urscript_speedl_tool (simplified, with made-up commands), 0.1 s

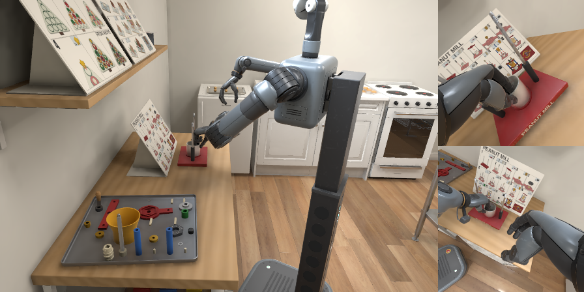R 78 467 1708, 21 94 -27, -98 21 -4, 40, tips 17 18 124, 26 75 125, 6 75 124, -15 75 121. L -81 659 1526, -19 98 9, 94 21 -26, 0, tips 17 -39 124, 24 -55 125, 6 -56 124, -14 -42 56. Base. Camera 739, 1 40 92, 100 -3 0

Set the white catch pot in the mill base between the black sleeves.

right: speedl(in_tool([0.000, 0.000, 0.000, 0.00, 0.00, 0.00]), a=5)
right: rq_move(149)
right: set_thumb([0.000, 0.000, 0.000])
right: set_index([0.000, 0.000, 0.000])
right: set_middle([0.000, 0.000, 0.000])
right: set_ring([0.000, 0.000, 0.000])
left: speedl(in_tool([0.000, 0.000, 0.000, 0.00, 0.00, 0.00]), a=5)
left: rq_move(246)
left: set_thumb([-0.002, 0.022, 0.001])
left: set_index([0.001, -0.020, 0.001])
left: set_middle([0.000, -0.020, 0.004])
left: set_ring([0.000, 0.000, 0.000])
set_base([0.000, 0.000, 0.00])
